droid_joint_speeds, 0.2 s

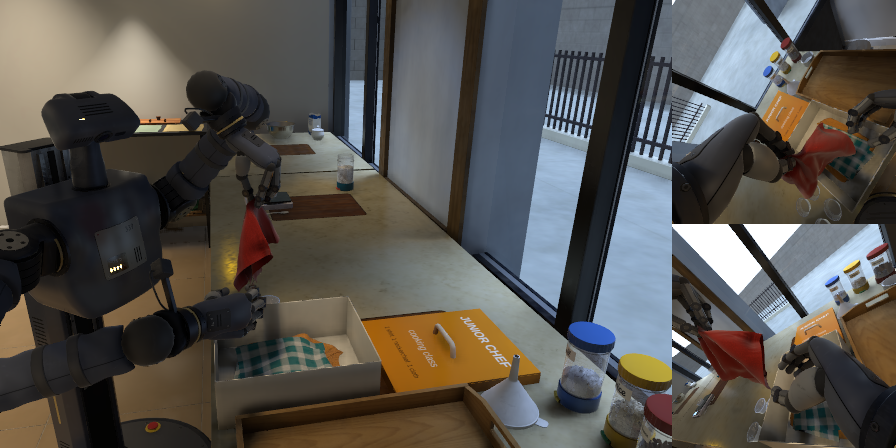R joints 70 58 -64 102 145 -45 19, 493 -87 251, -47 85 -22, 87 49 1, 28, tips 15 27 124, 21 70 125, 4 71 125, -12 71 122, -28 73 109. L joints 137 14 -94 84 102 -103 77, 474 26 394, -11 8 -99, -97 -23 9, 0, tips 16 -35 125, 22 -49 125, 4 -50 126, -13 -47 122, -28 -49 109. Torso joints 560. Base. Camera 1010 -778 707, -39 85 -35, 91 42 1

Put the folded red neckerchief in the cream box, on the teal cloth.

[-0.02, 0.02, -0.01, 0.11, -0.02, 0.12, 0.08, 0.71, 0.001, -0.007, 0.001, 0.000, -0.008, 0.007, 0.000, -0.011, -0.003, 0.000, 0.000, 0.000, 0.000, 0.000, 0.000, 0.00, 0.00, 0.00, -0.02, 0.00, -0.01, -0.01, 1.00, 0.000, 0.000, 0.000, 0.000, 0.000, 0.000, 0.000, 0.000, 0.000, 0.000, 0.000, 0.000, 0.000, 0.000, 0.000, 0.000, 0.000, 0.000, 0.00]
